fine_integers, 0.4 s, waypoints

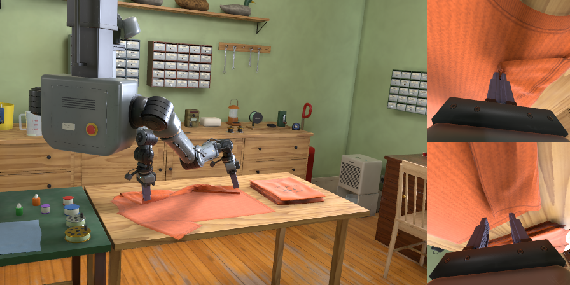R 647 -432 56, 7 -33 -94, 96 28 -3, 45. L 301 -98 41, 17 -2 -99, 64 76 9, 3. Base. Camera -1396 -862 692, 94 26 -20, 28 -96 7
64710,-43229,5636,17129,22904,-3324,4471,30107,-9833,4104,10263,27903,541,329,0,0,0

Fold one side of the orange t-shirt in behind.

64540,-43158,4476,17108,22920,-3327,4471,30140,-9805,4128,10241,27910,548,95,-16,-13,1
